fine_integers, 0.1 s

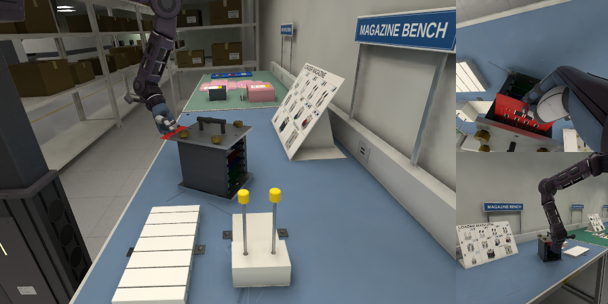R 83 -418 144, -78 -61 -12, 16 -1 -99, 0, tips 12 34 104, 20 42 106, 5 43 105, -9 36 47, -18 35 43. Base. Camera -647 -610 415, 90 3 -43, 1 -100 -6
8251,-41800,14430,-9846,-17716,16627,0,1214,3402,10364,2027,4196,10554,469,4307,10513,-895,3621,4701,-1831,3476,4310,0,0,0

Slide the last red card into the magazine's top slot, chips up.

6929,-44417,14375,-9855,-17723,16646,0,1620,5141,9616,1747,3320,10139,415,3251,9906,-868,3606,4672,-1770,3399,4373,2,2,0
